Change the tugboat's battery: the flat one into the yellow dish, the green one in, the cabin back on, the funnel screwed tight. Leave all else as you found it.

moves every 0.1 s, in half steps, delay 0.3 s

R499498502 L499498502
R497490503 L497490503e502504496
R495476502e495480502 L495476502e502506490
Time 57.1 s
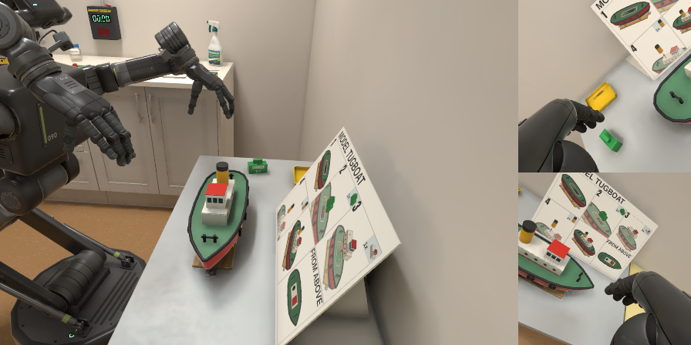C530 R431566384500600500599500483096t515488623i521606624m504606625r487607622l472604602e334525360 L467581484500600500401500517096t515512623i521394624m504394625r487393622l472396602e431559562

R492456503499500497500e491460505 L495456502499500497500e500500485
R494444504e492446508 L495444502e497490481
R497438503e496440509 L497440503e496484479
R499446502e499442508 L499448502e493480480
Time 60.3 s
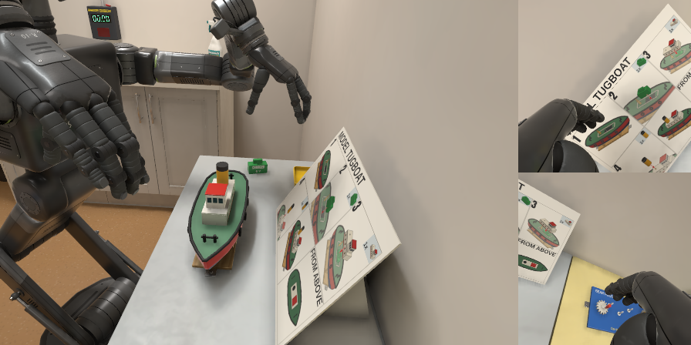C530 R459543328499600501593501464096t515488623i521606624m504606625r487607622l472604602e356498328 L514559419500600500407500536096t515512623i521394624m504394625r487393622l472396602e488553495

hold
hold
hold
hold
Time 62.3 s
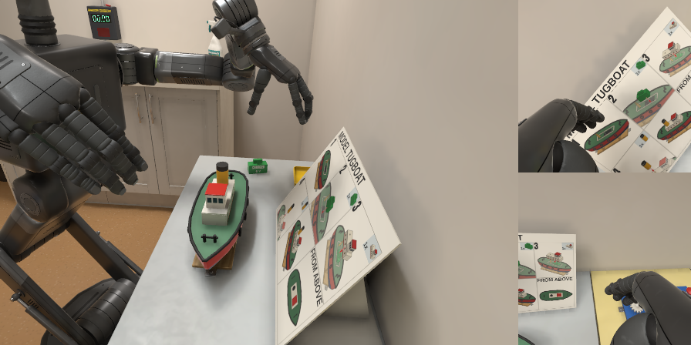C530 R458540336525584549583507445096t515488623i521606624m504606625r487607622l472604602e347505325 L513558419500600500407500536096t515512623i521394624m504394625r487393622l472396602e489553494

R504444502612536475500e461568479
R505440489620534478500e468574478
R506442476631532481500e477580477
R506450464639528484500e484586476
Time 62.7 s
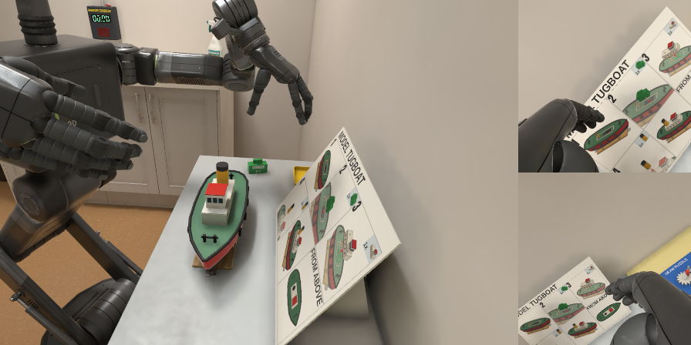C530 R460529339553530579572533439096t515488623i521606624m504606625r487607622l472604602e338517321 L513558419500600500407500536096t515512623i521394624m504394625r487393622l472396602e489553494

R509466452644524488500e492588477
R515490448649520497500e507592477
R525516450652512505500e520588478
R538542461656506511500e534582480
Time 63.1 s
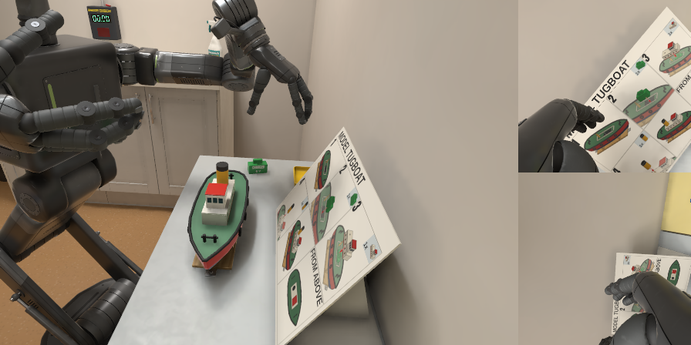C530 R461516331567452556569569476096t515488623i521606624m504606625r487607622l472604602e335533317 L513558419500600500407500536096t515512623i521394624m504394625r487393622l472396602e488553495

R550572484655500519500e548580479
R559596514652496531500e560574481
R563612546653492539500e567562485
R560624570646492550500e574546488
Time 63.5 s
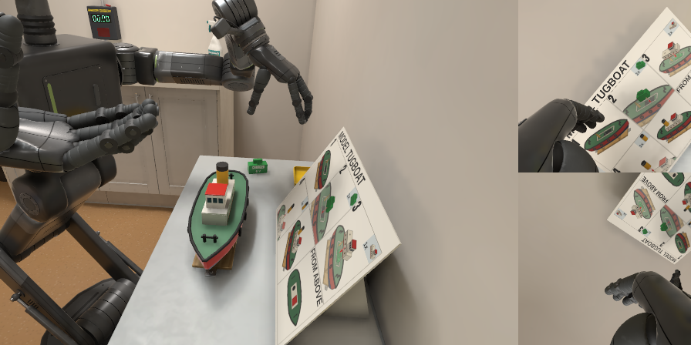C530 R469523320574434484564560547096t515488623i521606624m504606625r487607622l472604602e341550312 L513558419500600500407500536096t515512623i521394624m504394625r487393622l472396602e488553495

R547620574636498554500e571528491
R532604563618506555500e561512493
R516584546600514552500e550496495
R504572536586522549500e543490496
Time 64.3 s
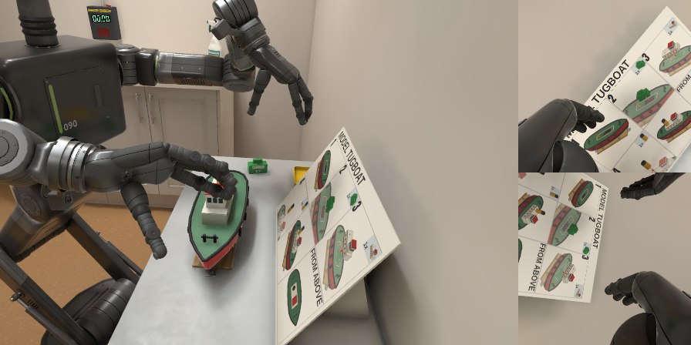C530 R483568337569558457566474570096t515488623i521606624m504606625r487607622l472604602e365559309 L513558419500600500407500536096t515512623i521394624m504394625r487393622l472396602e489553494

R481534529551536539500e532480500
R480526526544536535500e530480501
R479522524536534534500e531476504
R481520520530534532500e527474503
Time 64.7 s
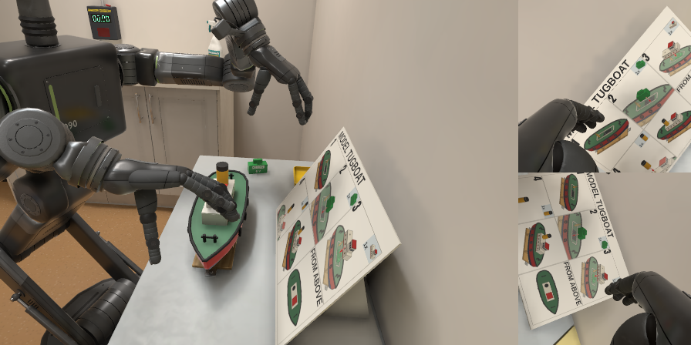C530 R479579344539588475587473541096t515488623i521606624m504606625r487607622l472604602e372556309 L513558419500600500407500536096t515512623i521394624m504394625r487393622l472396602e489554494

R482514516526532526500e523478503
R481512514520528524500e517486501
R483506510516524520500e513486501
R485502509511522515500e514482504
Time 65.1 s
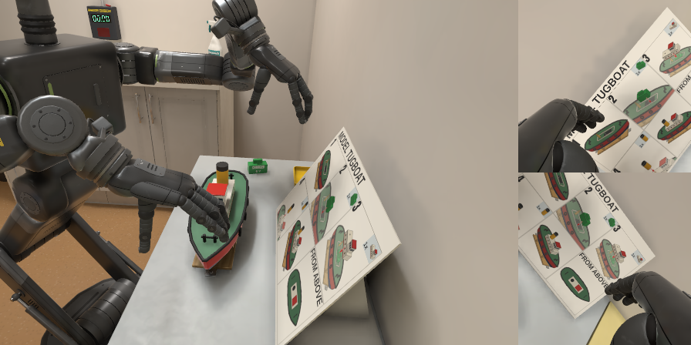C530 R475584348515598490598486513096t515488623i521606624m504606625r487607622l472604602e377551309 L513558419500600500407500536096t515512623i521394624m504394625r487393622l472396602e488553494

R488500508508518512500e510486502
R491502507505512509500e506494500
R494502504504508506500e506500500
R499496502
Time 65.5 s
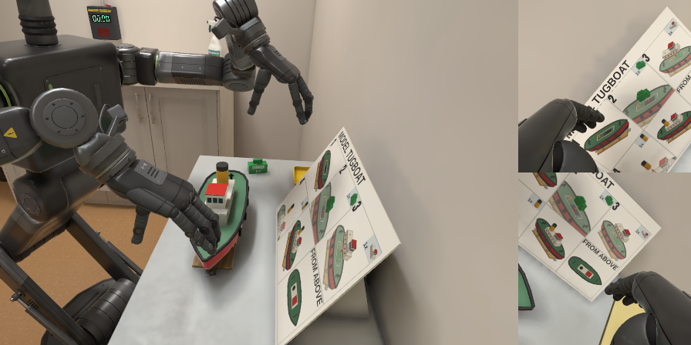C530 R471585350503600498600497497096t515488623i521606624m504606625r487607622l472604602e379548310 L513558419500600500407500536096t515512623i521394624m504394625r487393622l472396602e488553494

hold
hold
hold
hold
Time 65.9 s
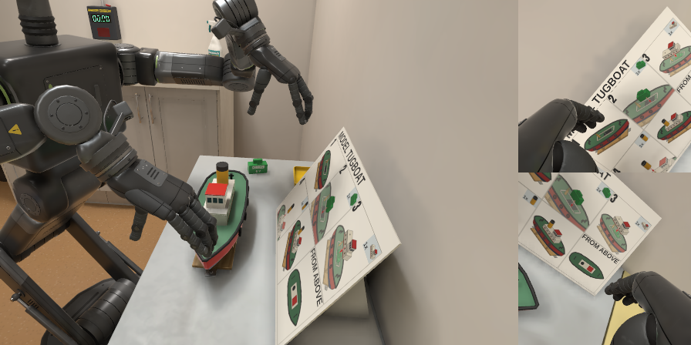C530 R471585350500600500600500494096t515488623i521606624m504606625r487607622l472604602e380548310 L513558419500600500407500536096t515512623i521394624m504394625r487393622l472396602e489553494

R498496504
hold
R498496506
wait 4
Li501500500r500505501
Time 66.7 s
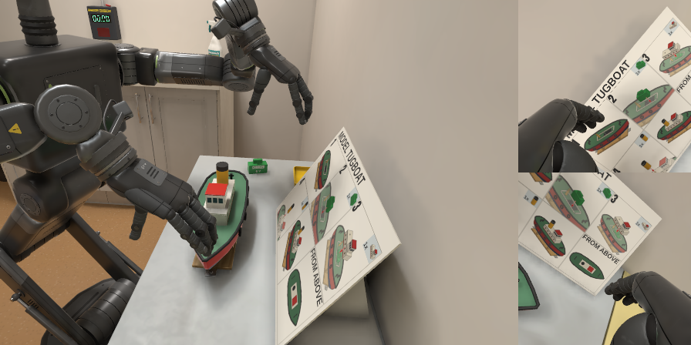C530 R471585350500600500600500494096t515488623i521606624m504606625r487607622l472604602e380548310 L513558419500600500407500536096t515512623i521394624m504394625r487393622l472396602e489553494

Lm501500500r500528499l501515506
Li502500500m502500500r501560478l505546502
Lr502559452l507563478
Lr504535448l506547454
Lr502508466l503520459
Ll500500479
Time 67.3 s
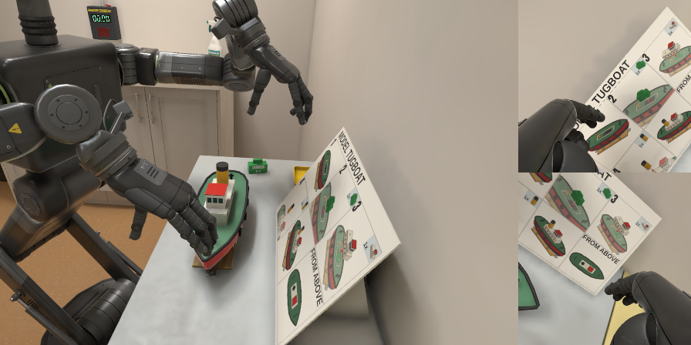C530 R471585350500600500600500494096t515488623i521606624m504606625r487607622l472604602e380548310 L513558419500600500407500536096t515512623i523395624m506394625r488452600l475442604e489553494

Ll500499493
L497500503500506500500t500496501i501507501m500504500r500500499l501499496e500496511
L491502505498524499500t500490501i501513501m500510500e499492534
L486508507496548498500t500489501i500514501m500512500e497504549
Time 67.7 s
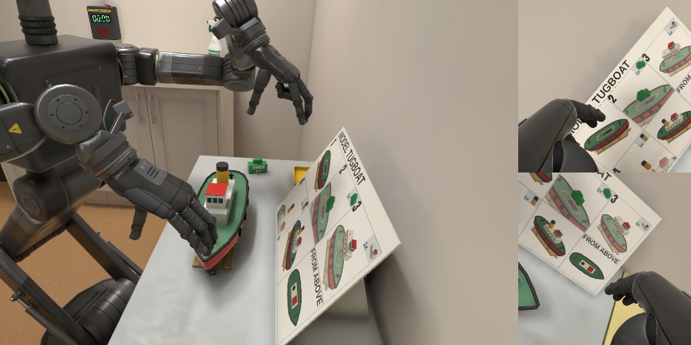C530 R471585350500600500600500494096t515488623i521606624m504606625r487607622l472604602e380548310 L513558419500600500407500536096t515512623i523394624m506394625r490460567l478461562e489553494

L478514510494574498500t500487500i500512500m500512500
L471520512495594496500t500488500i500511500m500512500
L469520513496608494500t500487500i500511500m500512500
L467522512494616493500t500488500i500505500m500512500
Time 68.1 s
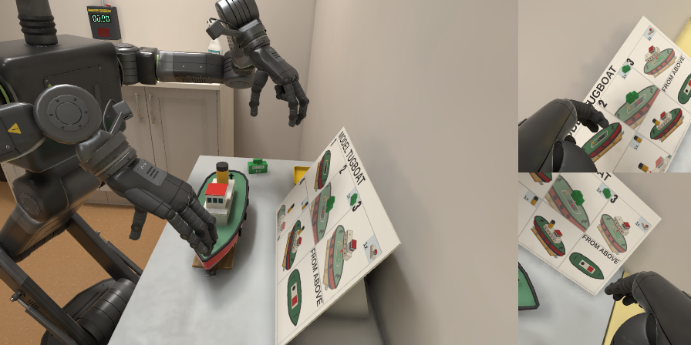C530 R471585350500600500600500494096t515488623i521606624m504606625r487607622l472604602e380548310 L511560420501600499422502562077t515500624i524410626m506406625r490460566l479461560e488555503

L467522512495618491500t500495500i500505500m500505500
L467522512495618491500t500497500m500505500
L466522510496618490500i500501500m500501500
L466524510496618488500t500487498i499506499m500507498r500500498l500500499
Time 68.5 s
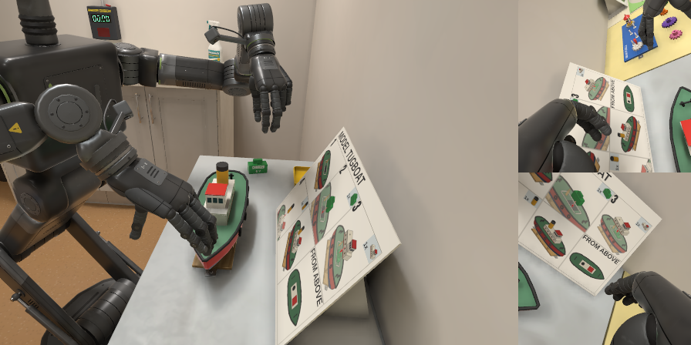C530 R471585351500600500600500494096t515488623i521606624m504606625r487607622l472604602e380548310 L505565422503600494487506599052t515486624i524420626m506420625r490460566l479461560e486563509

L466522510497618486500t500498500i500501500m500501500r499500500l500501500
L465522511501618483500t500491499i500506499m500505499r500500499l500500499e510468461
L465522511501618481500t500505501i500498500m500498501r500500501l500500501e511436474
R497496501 L467522512501616481500i500498500e510416480
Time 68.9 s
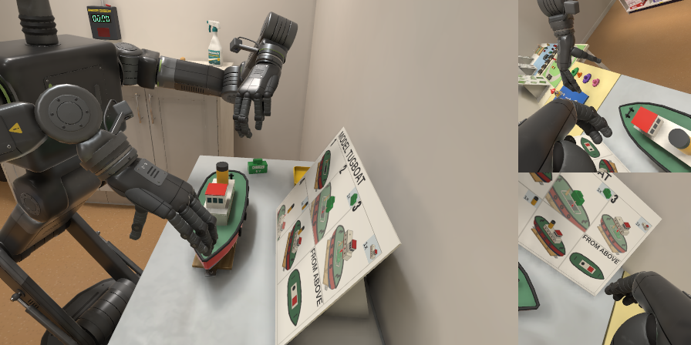C530 R471585350500600500600500494096t515488623i521606624m504606625r487607622l472604602e380548310 L498569424505599488563506577040t515479624i523425625m506424624r490460565l479461559e487566502

L467522512501616481500e506414476
L467522512503616477500e501412470
L467520512502616475500e496412474
L465522511504616476500e489404474
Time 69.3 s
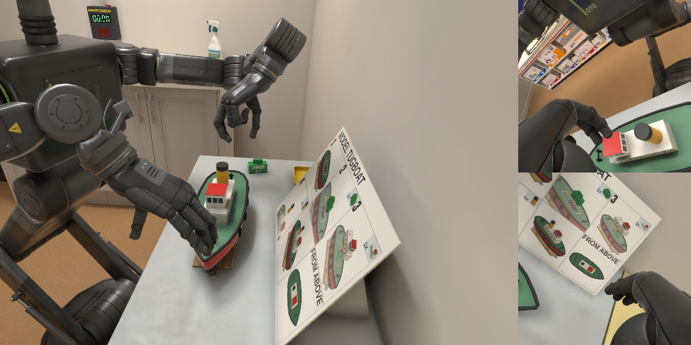C530 R471585350500600500600500494096t515488623i521606624m504606625r487607622l472604602e380548310 L492575425507598484600494508045t515483624i523423625m506423625r490460566l479461560e489552498

L465524511504614474500e481398477
L469530511504604476500e481414483
L476550512503578482500e490462487
L485564509503552488500
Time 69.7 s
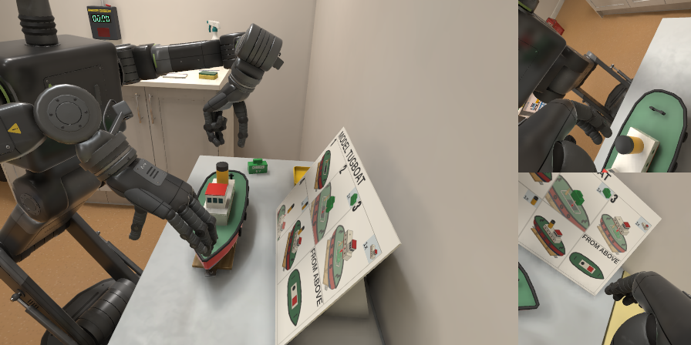C530 R471585350500600500600500494096t515488623i521606624m504606625r487607622l472604602e380547310 L485579427510597479573478435046t515484624i524423625m506423625r490460566l479461560e487533493

L493570506502524494500
L499562502
L499548502
L497532501
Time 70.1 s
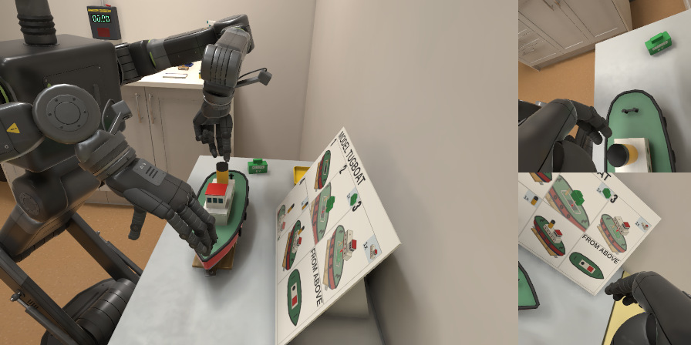C530 R471585350500600500600500494096t515488623i521606624m504606625r487607622l472604602e380547310 L482591428510597477538474411046t515484624i524423625m506423625r490460566l479461560e486531491

L497516503
hold
hold
hold
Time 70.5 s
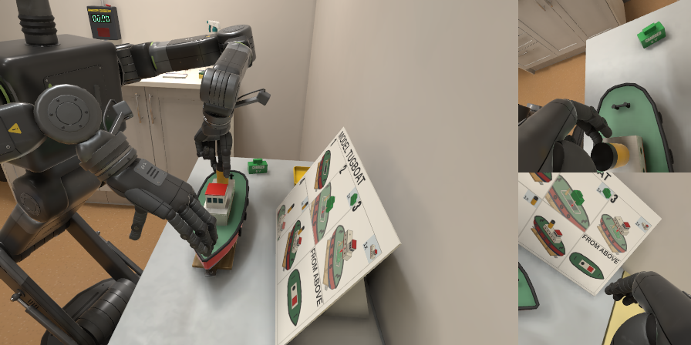C530 R471585350500600500600500494096t515488623i521606624m504606625r487607622l472604602e380547310 L482599428510597477538475411046t515484624i524423625m506423625r490460566l479461560e487535490

hold
L498496504
hold
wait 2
L501496503498498499500t500495500i500504500m500504500
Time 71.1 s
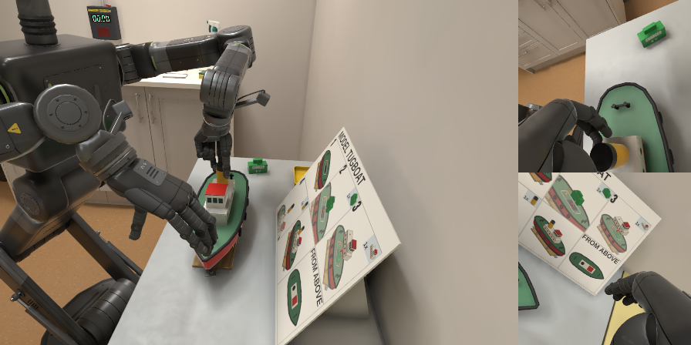C530 R471585350500600500600500494096t515488623i521606624m504606625r487607622l472604602e380547310 L482598428510597477539475411046t515484624i524423625m506423625r490460566l479461560e487535490

L502496501498496499500t500494500m500505500
L501496503498494499500i500505500m500505500
L499498502500494500500t500495500i500504500m500505500
L499498502500494500500t500496500i500504500m500505500e499494497
L499498502500494500500t500496500i500504500m500505500
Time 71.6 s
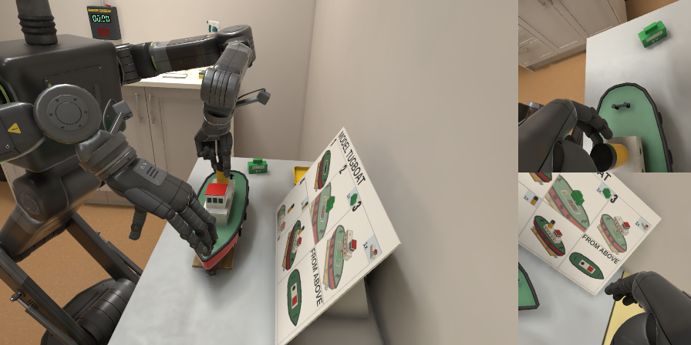C530 R471585350500600500600500494096t515488623i521606624m504606625r487607622l472604602e380547310 L482598428511596476541474412037t515479625i523427625m506427625r490460566l479461560e487535491

L499498502500494500500t500496500i500504500m500505500
L499496502500494500500t500495500i500504500m501500500
L499498502500490500500t500495500i500504500
L499498502498484499500t500496499i500501500m500504499
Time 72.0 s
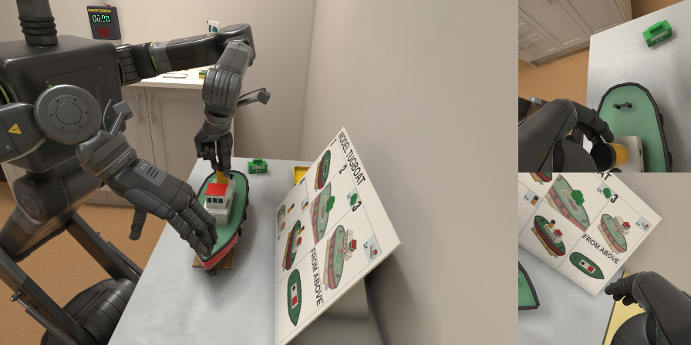C530 R471585350500600500600500494096t515488623i521606624m504606625r487607622l472604602e380548310 L482598428512597477544474414028t515474625i524432625m506431626r490460566l479461560e487534491

L497498501498468499500t501488496i499505498m499510497r500499498l500500498
L497498501500448500500t502483495i499508498m499512496r500500497l501500497
L496498500500416500500i499508498e500498515
L496496498498390499500r500500497l501499497
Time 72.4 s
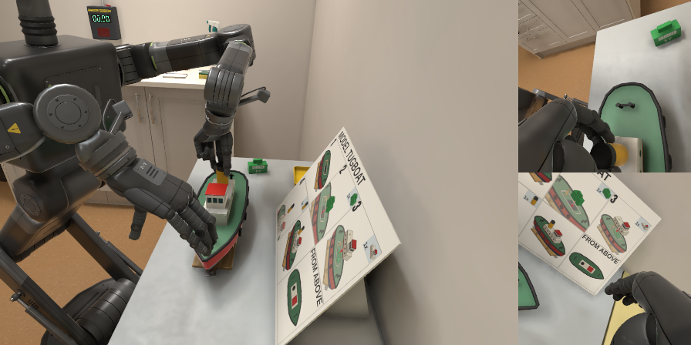C530 R471585350500600500600500494096t515488623i521606624m504606625r487607622l472604602e380548310 L482598428515596478554474420026t515472624i524433625m506431626r490460566l479461560e487535491

L497496497498376499500r500500497e498494540
L497496497498374499500t502483495i499508498m500512496l500500498
L500496496498374499500t502480493i498509497m500513495r500500497l500500498e495486550
L502496496498372499500t502478493i498511497m500514495l500500498
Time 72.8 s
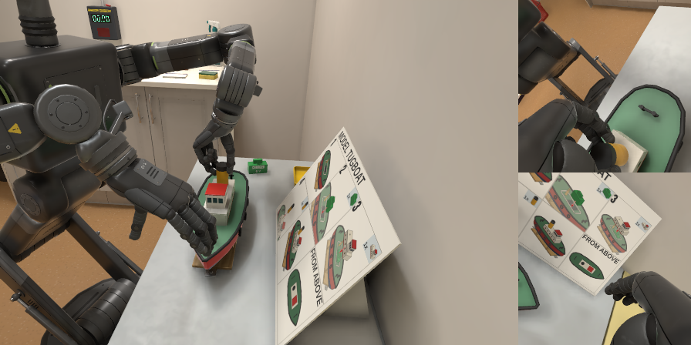C530 R471585350500600500600500494096t515488623i521606624m504606625r487607622l472604602e380548310 L482598428525597493593474473024t515472624i524433625m506431626r490460562l479460556e487535496

L503496497498372499500t502480493i498510497m499513495r500499497l500499498e487472553
L503496497499374497500t501479493i498511497m499514495l500499498
L505496498499376497500t501477492i498512497m499515495r500499498l500499498e481460542
L507496499499378497500m500514495
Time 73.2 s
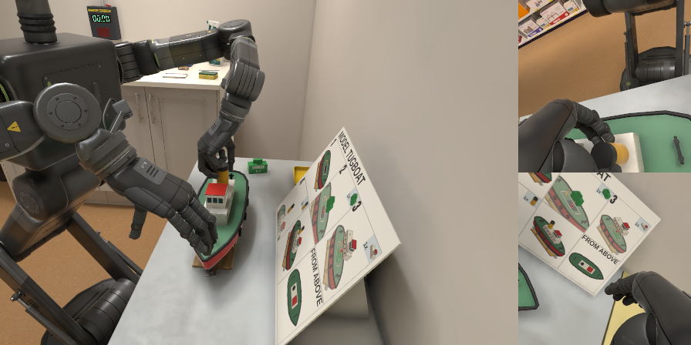C530 R471585350500600500600500494096t515488623i521606624m504606625r487607622l472604602e380547310 L482598428521597515580474554024t516471624i524433625m506432626r490460559l479460553e485531506

L507496499499384497500r499499499l500499499e472430510
L506496500501390498500
L506496502501396498500e467418480
L507496503501398498500r500499499
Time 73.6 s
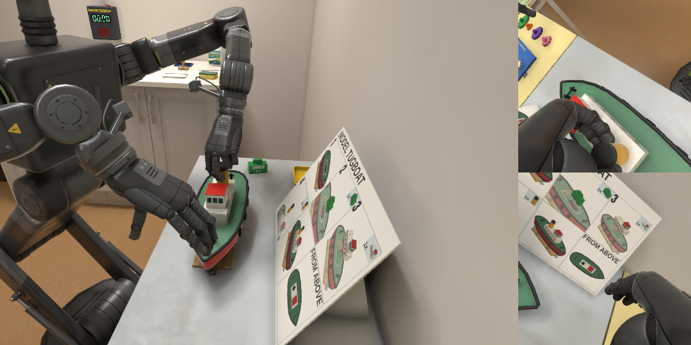C530 R470585350500600500600500494096t515488623i521606624m504606625r487607622l472604602e380548310 L482598428503597526514474596024t516471624i524433625m506432626r490459557l478459551e481522512

L507496503501398498500
L507496505503394499500e488468467
L506496507503390499500e506502476
L506496507503386499500e509508467
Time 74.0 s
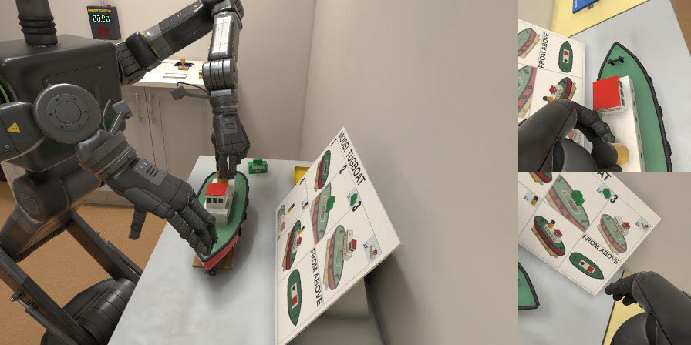C530 R470585350500600500600500494096t515488623i521606624m504606625r487607622l472604602e380548310 L482598428485597521448474581024t516472624i524434625m506433626r490458556l478458551e476508508

L505496509500378500500e499492450
L503496508502374501500e490476435
L501496509502372501500
L501496509502372501500
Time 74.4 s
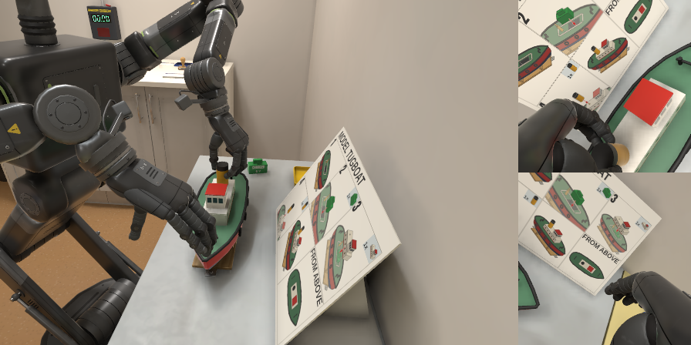C530 R471585350500600500600500494096t515488623i521606624m504606625r487607622l472604602e380548310 L482598428474596505406474520024t516472624i524434625m506433626r490457556l478458551e476507501

L499496508502372501500e490490440
L497496507502392501500e490492450
L498496506502414501500
L498496506502448501500
